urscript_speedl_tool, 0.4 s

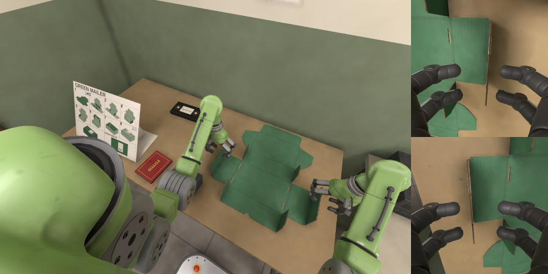R 433 670 251, -18 98 11, -84 -21 50, 44, tips 18 -30 131, 18 30 131, -18 30 130, -18 -30 130. L 65 671 470, 18 98 -11, -84 20 50, 44, tips 18 30 131, 18 -30 131, -18 -29 131, -18 30 131. Base. Camera 780, 0 77 64, 100 0 0

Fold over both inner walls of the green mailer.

speedl(in_tool([-0.003, -0.014, 0.047, 0.00, 0.00, 0.00]), a=5) # right
rq_move(167) # right
set_thumb([0.000, 0.000, 0.000]) # right
set_index([0.000, 0.000, 0.000]) # right
set_middle([0.000, 0.000, 0.000]) # right
set_ring([0.000, 0.000, 0.000]) # right
speedl(in_tool([-0.004, 0.010, 0.048, 0.00, 0.00, 0.00]), a=5) # left
rq_move(165) # left
set_thumb([0.000, 0.000, 0.000]) # left
set_index([0.000, 0.000, 0.000]) # left
set_middle([0.000, 0.000, 0.000]) # left
set_ring([0.000, 0.000, 0.000]) # left
set_base([0.000, 0.000, 0.000])
